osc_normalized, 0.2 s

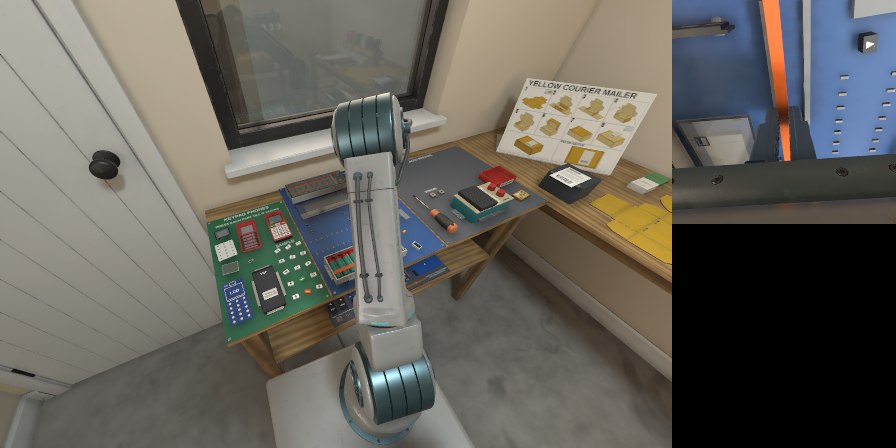R 549 -219 35, 0 14 -99, -100 -8 -1, 9. Base. Camera -1 120 585, 64 -25 -72, -37 -93 0

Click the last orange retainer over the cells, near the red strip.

[-0.173, 0.139, 0.089, 0.000, 0.000, 0.000, 1.00, 0.000, 0.000, 0.000]
